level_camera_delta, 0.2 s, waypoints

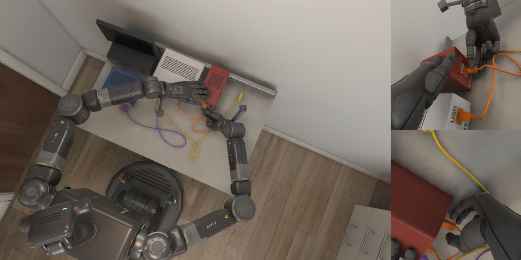R 43 1320 283, -78 30 55, 31 95 -9, 25, tips 15 27 124, 23 67 126, 6 66 125, -10 40 66, -21 39 60. L -39 1284 334, 16 99 3, -98 16 -9, 29, tips 55 -104 75, 27 -142 98, 4 -154 101, -17 -143 99, -40 -123 85. Base. Camera 1363, 0 99 15, 100 0 0

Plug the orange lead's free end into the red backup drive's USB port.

R499502501500500501501t500500500m500502501r500500500l500500500 L492522498498500512485t500500500i500507507m500520518r502506506 B500500500
